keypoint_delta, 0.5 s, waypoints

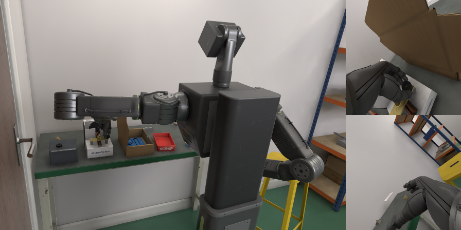R 334 564 1223, -64 -5 76, 77 -4 64, 81, tips 13 -10 103, 18 89 104, 3 90 105, -11 90 102, -24 88 86. L -289 552 1154, 0 100 -1, -3 -1 -100, 21, tips 12 -23 105, 20 -57 106, 4 -56 105, -8 -36 47, -18 -35 43. Base. Camera 653, 3 34 94, 100 -8 0

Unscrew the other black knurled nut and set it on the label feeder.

R500500500501500499501500499i500500500r500500500 L501487499457501524541500482t500504500i500498500m501497500r500502504l500501503 B500500500
